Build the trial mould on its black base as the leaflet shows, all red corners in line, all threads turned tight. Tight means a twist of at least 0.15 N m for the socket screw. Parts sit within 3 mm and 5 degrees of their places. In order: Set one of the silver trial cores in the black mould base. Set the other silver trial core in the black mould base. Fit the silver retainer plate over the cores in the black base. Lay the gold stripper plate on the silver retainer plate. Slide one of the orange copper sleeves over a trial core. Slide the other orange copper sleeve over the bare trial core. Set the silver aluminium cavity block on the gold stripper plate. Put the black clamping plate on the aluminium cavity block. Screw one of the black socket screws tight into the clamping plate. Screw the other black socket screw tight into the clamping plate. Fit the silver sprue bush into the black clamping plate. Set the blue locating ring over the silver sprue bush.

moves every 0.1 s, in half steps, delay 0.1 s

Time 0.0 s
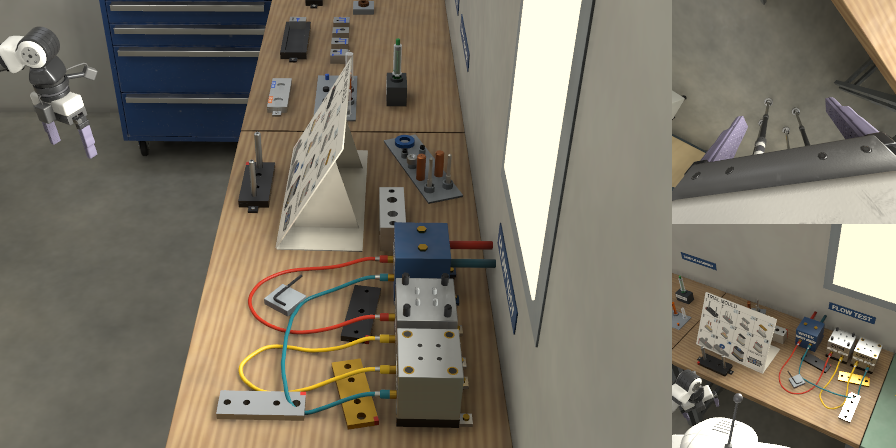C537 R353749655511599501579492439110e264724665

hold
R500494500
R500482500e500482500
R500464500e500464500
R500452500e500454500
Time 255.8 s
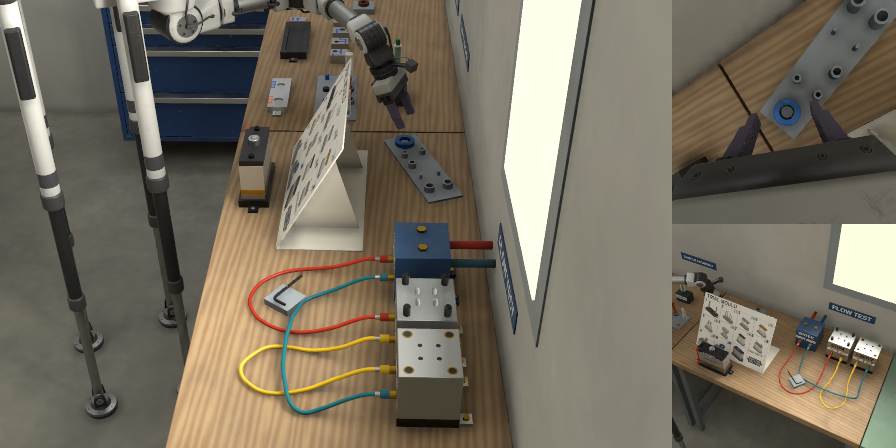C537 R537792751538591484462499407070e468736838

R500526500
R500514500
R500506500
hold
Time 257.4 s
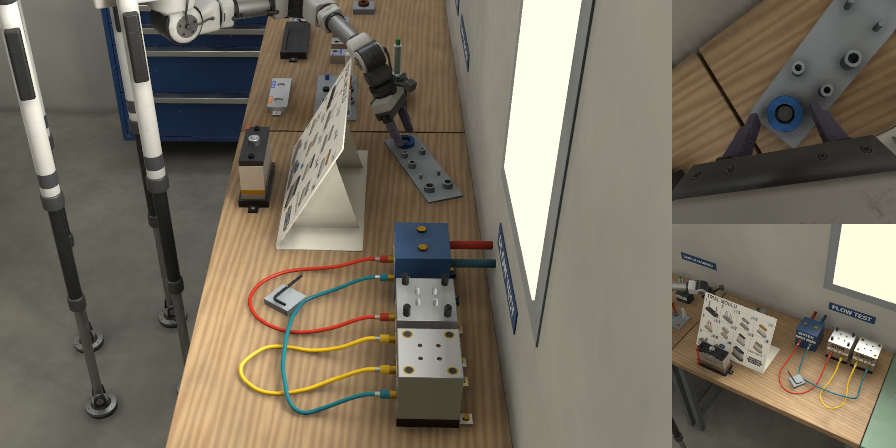C537 R537804751538591484462499407070e468743838

R500514500
hold
hold
hold
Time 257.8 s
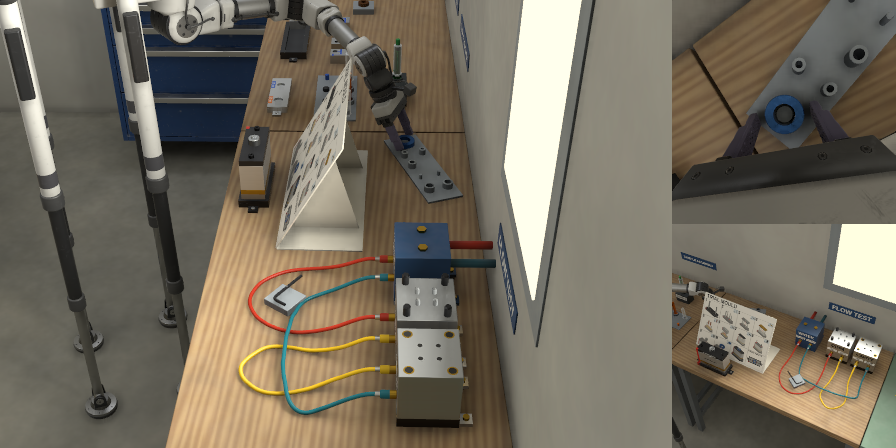C537 R537806751538591484462500407070e468745837

R500500500500500500460
R500500500500500500460
R500500500500500500460
hold
R500500500500500500460
R500500500500500500460
R500500500500500500490
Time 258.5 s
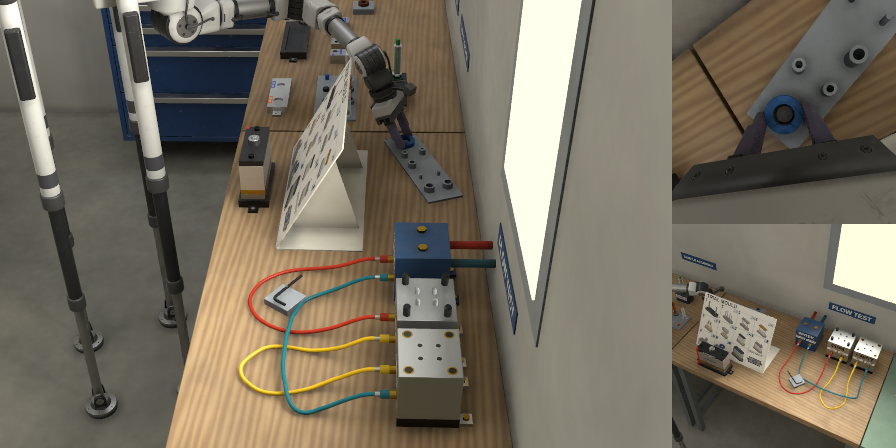C537 R537806751538591484462500407050e468745837

R500500500500500500490
R500500500500500500490
hold
R500492500
R500480500
R500458500
R500436500500502500500
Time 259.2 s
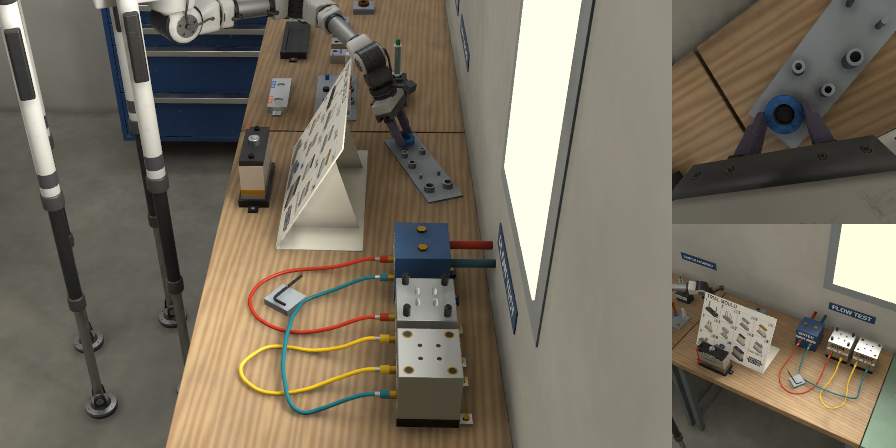C537 R537804751538591484462499407050e468744838

R496414498
R495394497500504500500
R491380495500506500500
R487376495500508500500
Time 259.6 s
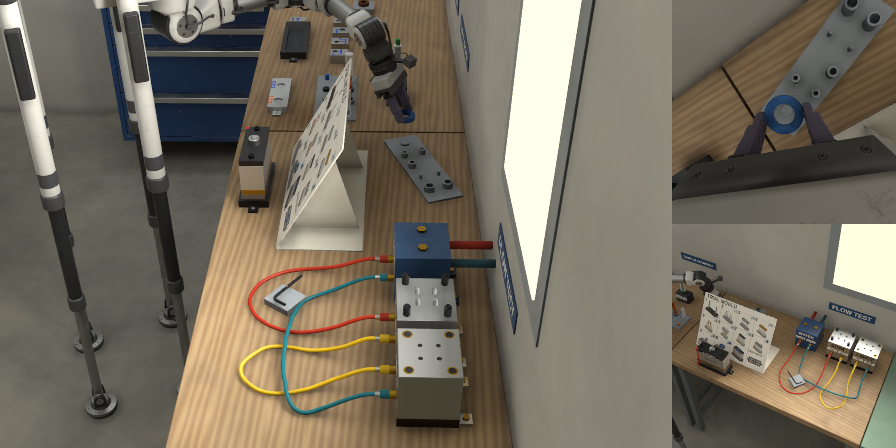C537 R536784751538591483460499408050e468735838

R481378492502508501500
R476380490502508501500
R466382482500508500500
R455388479499508502500
